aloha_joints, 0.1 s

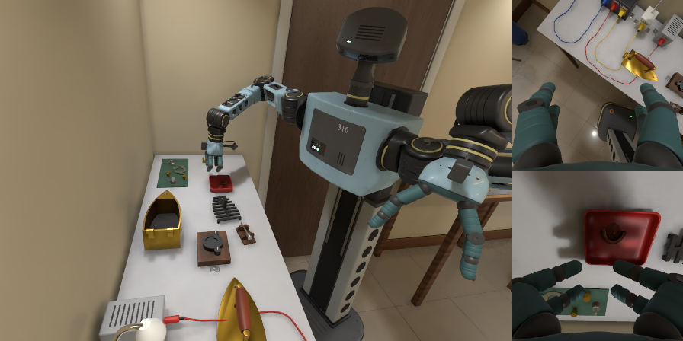R joints 77 106 -94 132 78 -72 -45, 312 -402 57, 8 -2 -100, 29 96 1, 34, tips 19 -25 109, 19 25 109, -19 25 110, -19 -25 109. L joints 70 120 -32 139 -69 86 -46, 315 376 318, 43 8 -90, 27 -96 4, 112, tips 19 66 131, 19 -66 131, -19 -66 131, -19 66 131. Torso joints 661. Base. Camera 720 496 583, -51 -73 -46, -84 53 10
[1.219, 2.099, -0.567, 2.433, -1.196, 1.509, -0.804, 1.00, 0.019, 0.066, 0.131, 0.019, -0.066, 0.131, -0.019, -0.066, 0.131, -0.019, 0.066, 0.131, 1.339, 1.857, -1.641, 2.312, 1.364, -1.249, -0.788, 0.31, 0.019, -0.025, 0.109, 0.019, 0.025, 0.109, -0.019, 0.025, 0.110, -0.019, -0.025, 0.109, 0.661, 0.000, 0.000, 0.000]

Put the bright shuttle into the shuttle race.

[1.218, 2.099, -0.566, 2.433, -1.196, 1.509, -0.804, 1.00, 0.019, 0.066, 0.131, 0.019, -0.066, 0.131, -0.019, -0.066, 0.131, -0.019, 0.066, 0.131, 1.353, 1.801, -1.583, 2.033, 1.478, -1.266, -1.143, 0.30, 0.019, -0.026, 0.109, 0.019, 0.025, 0.109, -0.019, 0.026, 0.110, -0.019, -0.025, 0.109, 0.661, 0.000, 0.000, 0.000]
